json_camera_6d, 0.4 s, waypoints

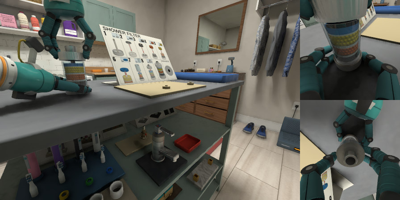R -220 -131 332, 0 97 26, -99 3 -10, 54, tips 0 -36 145, 12 36 146, -12 35 146. L -216 -37 351, 27 5 96, 94 20 -27, 60, tips 0 33 145, 12 -48 147, -12 -41 149. Base. Head -33 15. Camera 954, 0 -97 -26
{"right": {"position": [-0.220, -0.131, 0.332], "rotation": [0.104, 0.261, -0.960, -0.995, 0.025, -0.101], "gripper": 0.054, "thumb": [0.000, -0.036, 0.145], "index": [0.012, 0.036, 0.146], "middle": [-0.012, 0.035, 0.146]}, "left": {"position": [-0.216, -0.037, 0.351], "rotation": [0.205, -0.979, -0.003, 0.942, 0.199, -0.271], "gripper": 0.060, "thumb": [0.000, 0.033, 0.145], "index": [0.012, -0.048, 0.147], "middle": [-0.012, -0.041, 0.149]}, "base": [0.000, 0.000, 0.000], "head": [-0.579, 0.262]}

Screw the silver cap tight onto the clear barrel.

{"right": {"position": [-0.220, -0.127, 0.334], "rotation": [0.103, 0.261, -0.960, -0.995, 0.026, -0.100], "gripper": 0.040, "thumb": [0.000, -0.010, 0.138], "index": [0.012, 0.015, 0.142], "middle": [-0.012, 0.015, 0.142]}, "left": {"position": [-0.216, -0.037, 0.350], "rotation": [0.205, -0.979, -0.003, 0.942, 0.198, -0.271], "gripper": 0.045, "thumb": [0.000, 0.014, 0.140], "index": [0.012, -0.048, 0.147], "middle": [-0.012, -0.015, 0.145]}, "base": [0.000, 0.000, 0.000], "head": [-0.576, 0.262]}
